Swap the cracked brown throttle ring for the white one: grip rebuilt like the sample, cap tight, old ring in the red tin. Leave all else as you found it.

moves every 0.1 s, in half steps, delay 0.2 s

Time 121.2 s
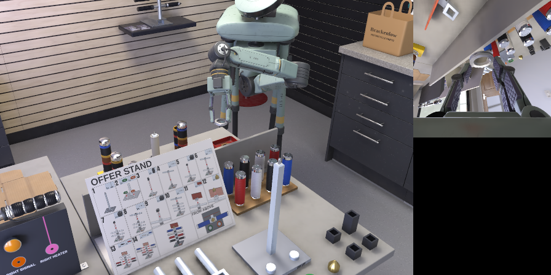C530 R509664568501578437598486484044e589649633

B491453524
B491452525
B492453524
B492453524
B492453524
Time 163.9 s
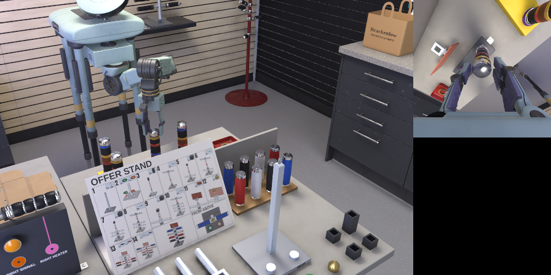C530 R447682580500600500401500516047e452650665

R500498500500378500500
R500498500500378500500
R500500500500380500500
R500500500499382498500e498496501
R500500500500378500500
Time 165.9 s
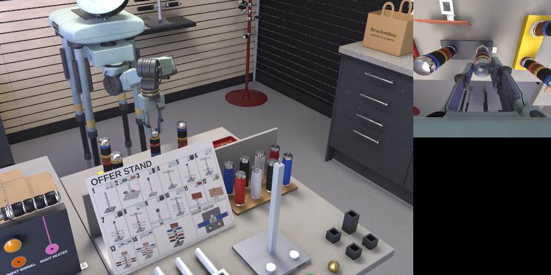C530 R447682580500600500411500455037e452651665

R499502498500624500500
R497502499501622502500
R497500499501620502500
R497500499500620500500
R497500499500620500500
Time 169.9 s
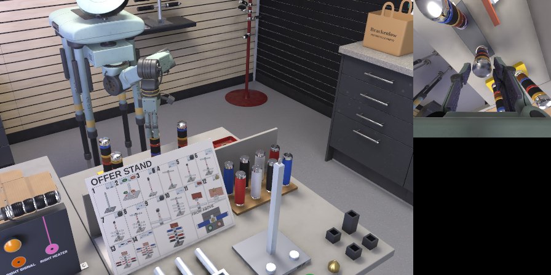C530 R447682580500600500507500400047e450644667

R500502500500480500500
R500500500500568500500
R500500500500612500500
R500500500500622500500
R500500500500620500500
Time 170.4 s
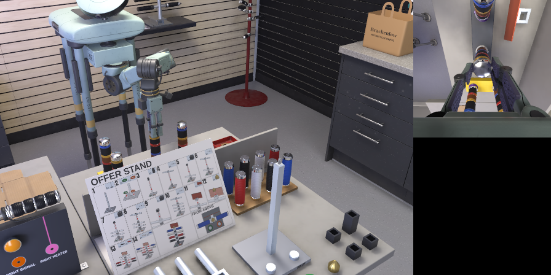C530 R447682580500600500545500411037e450645667

R500500500500620500500
R500500500500622500500
R500500500500620500500
R500500500500620500500
R499500498500618500500
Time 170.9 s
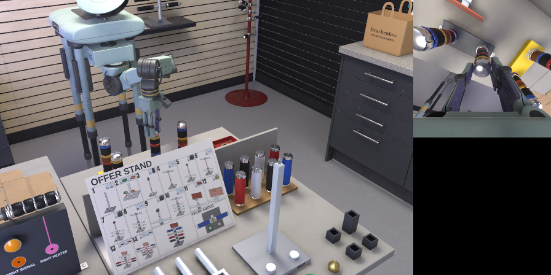C530 R447682580500600500439500421036e452650666

R499500498500620500500
R499500498500622500500
R499500498500624500500
R499500498500620500500
R499500498500620500500
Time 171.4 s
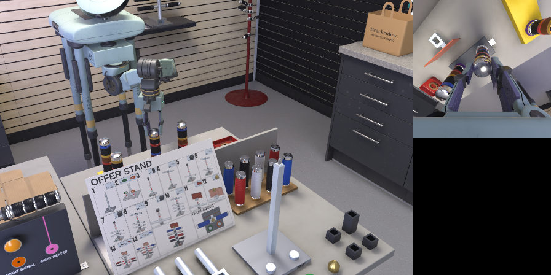C530 R447682580500600500402500521036e453653664

R499500498500622500500
R499500498500622500500
R497500499500624500500
R497500499500620500500e498496501
R498500501500620500500
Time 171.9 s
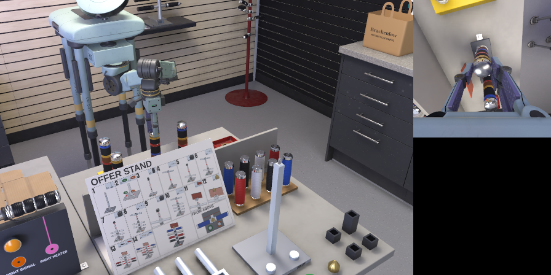C530 R447682580500600500477500597036e453656663

R498500501500622500500
R498500501500622500500
R498500501500618500500
R498500501500614500500
R498500501500572500500
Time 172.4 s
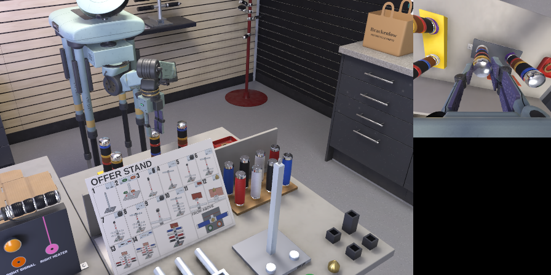C530 R447682580500600500577500563036e453657663

R500500500500528500500
hold
hold
R500500500500450500511
R500500500500400500500
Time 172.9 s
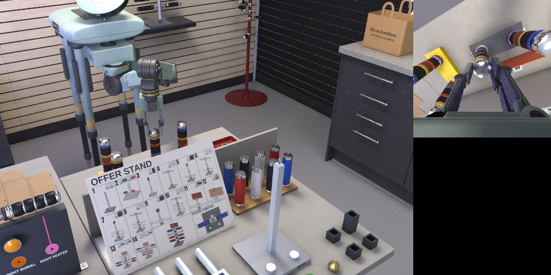C530 R447683580500600500599500514036e453658662

R500500500500380500500
R500500500500380500500
R500500500500380500500
R500500500500380500500
R500500500500380500500
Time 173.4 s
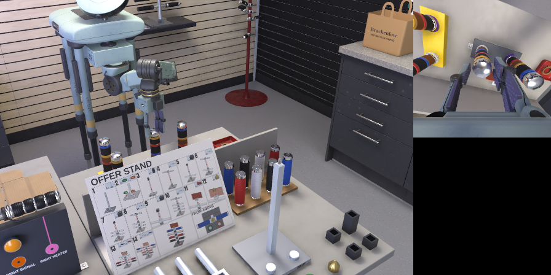C530 R447683580500600500558500582047e453656663

R500500500498382501500
R500500500498380501500
R501500502500380500500
R500500500500380500500
R500500500500380500500
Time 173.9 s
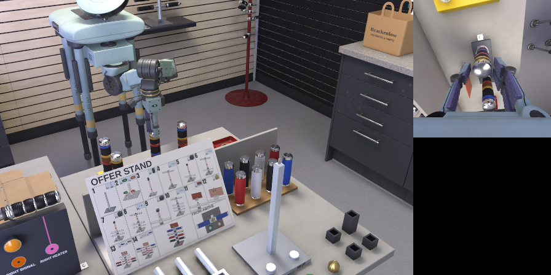C530 R447683580500600500452500587047e453653664

R500500500500378500500
R500500500500380500500
R500498500500380500500
R500500500500378500500
R500500500500380500500
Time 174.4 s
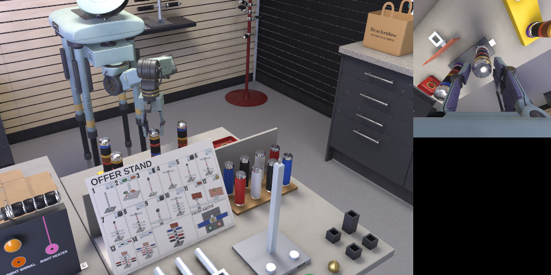C530 R447683580500600500400500495047e452649665

R500500500500378500500
R500500500500382500500
R500500500500380500500e498492504
R500498500500378500500e500498500
R500500500500380500500
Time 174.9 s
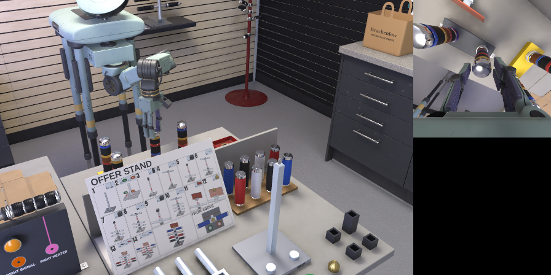C530 R447683580500600500461500408047e450645667

R500500500500382500500e500504500
R498500501500394500481
R500502500500476500500
R500500500500566500500
R500500500500614500500
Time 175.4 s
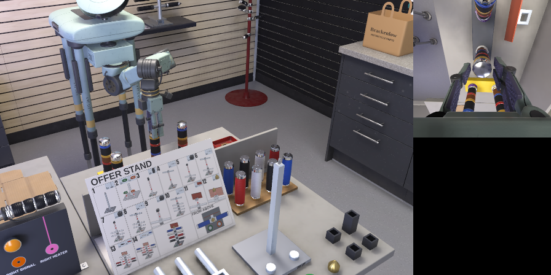C530 R447683580500600500563500422046e450645667

R500500500500624500500
R500500500500624500500
R500500500500620500500
R499500498500620500500
R499500498500622500500
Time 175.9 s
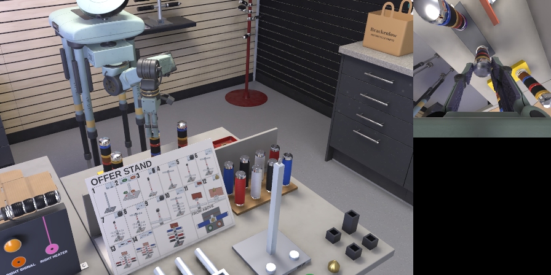C530 R447683580500600500479500402037e451648666

R499500498500622500500
R499500498500622500500
R499500498500620500500
R499500498501620502500
R499500498501622502500
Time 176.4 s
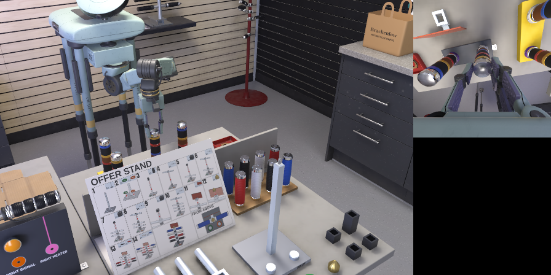C530 R447683580500600500403500477037e453652665

R499500498500622500500
R497500499500622500500
R497500499501622502500
R497500499501622502500
R498500501500622500500e501498502
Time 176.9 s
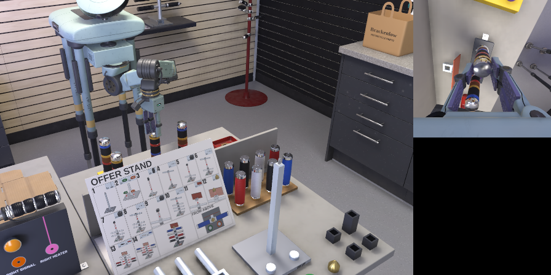C530 R447683580500600500436500577037e453655663

R498500501501622502500
R498500501501622502500
R498500501500620500500
R498500501500620500500
R500500500500624500500
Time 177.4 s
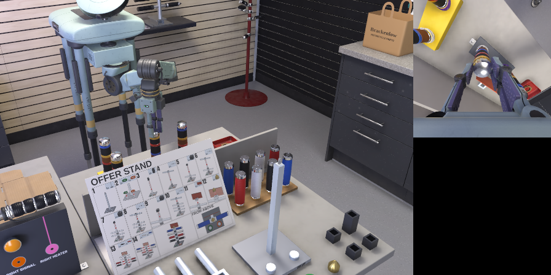C530 R447683580500600500543500590037e453656663

R502500499502614499500
R501500497499572498500
R499500498500530500500
hold
R501500502500502500500
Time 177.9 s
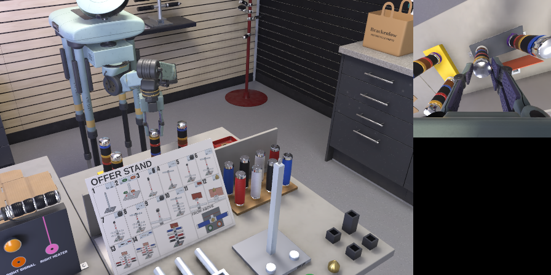C530 R447683580500600500598500518038e453658662

hold
R501500502500494500510
R501500502502452499500
R499500503502404499500
R498500501500382500500
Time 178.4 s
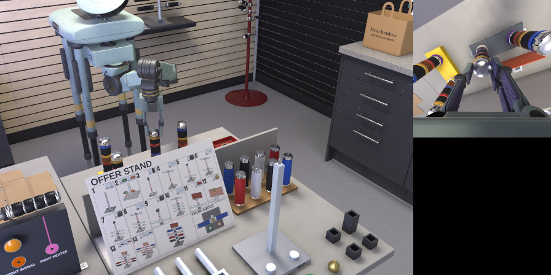C530 R447683579500600500599500516037e454658662

R500500500500382500500
R502500499500378500500
R499500498500378500500
R500500500500380500500
R500500500500398500481
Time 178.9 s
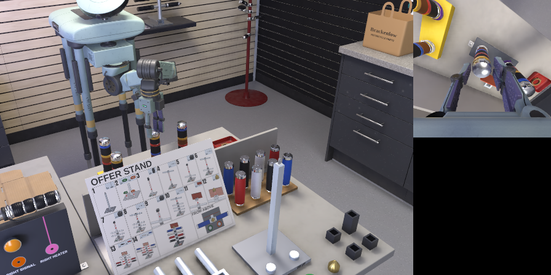C530 R447683580500600500538500592047e453656663

R500498500500480500500
R500500500500568500500
R500502500500612500500
R498502501500622500500
R500500500500622500500
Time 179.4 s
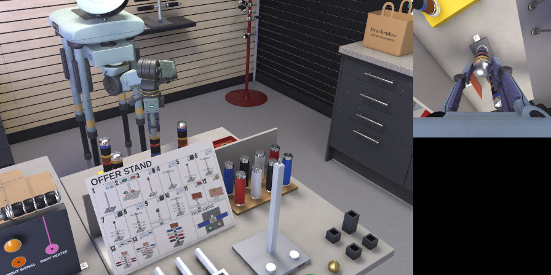C530 R447683580500600500498500600038e453655663

R502500499501624502500
R498500501501624502500
R502500499500616500500
R501500497499574498500
R499500498500528500500
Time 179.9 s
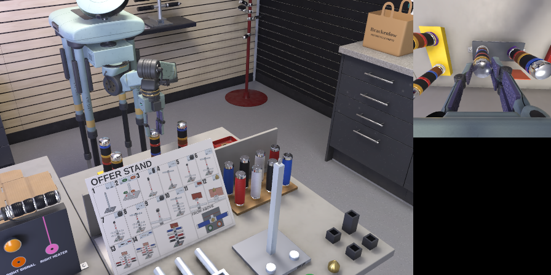C530 R447683580499600500589501546037e454657663

R500500500500508500500
hold
R501500502500502500519
hold
hold
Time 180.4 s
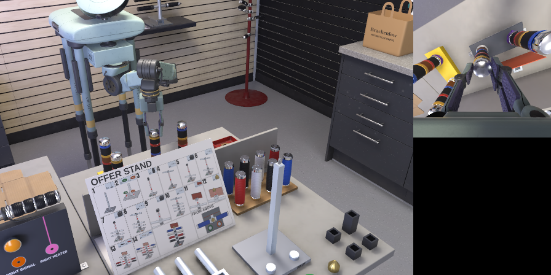C530 R447683579500600500599500515036e453658662

hold
hold
hold
R500496500500500500509
R498474501
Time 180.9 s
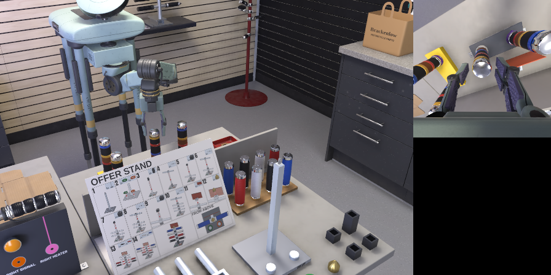C530 R447683580500600500599500514056e454658662

R497452502500498500519
R491446512500494500500
R485454525500488500520e497466518
R471466550500478500500e516470539
R461476568500472500521e528478555
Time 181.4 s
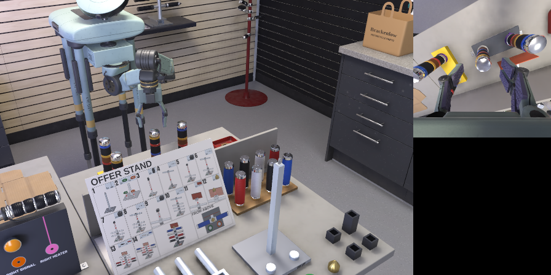C530 R446674581500600500599500517077e451653662

R460482566500472500500
R468486552502476499500
R481492530503486501500
R493498511
R501502502
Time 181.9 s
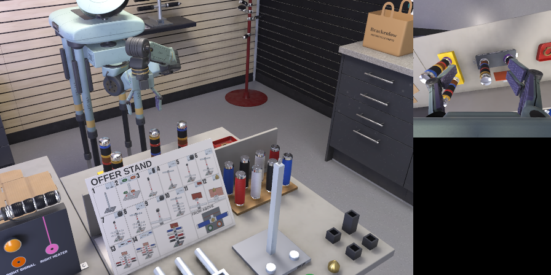C530 R437668596501600500592499539100e456647674

hold
hold
hold
hold
hold
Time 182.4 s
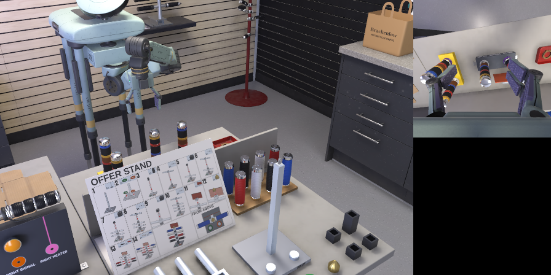C530 R437668597500600500592500539100e456647675

hold
hold
hold
hold
hold
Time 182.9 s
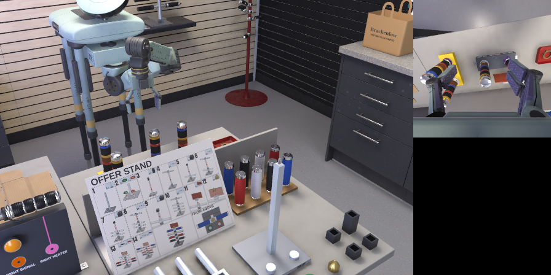C530 R437668597500600501592500539100e456647675

done
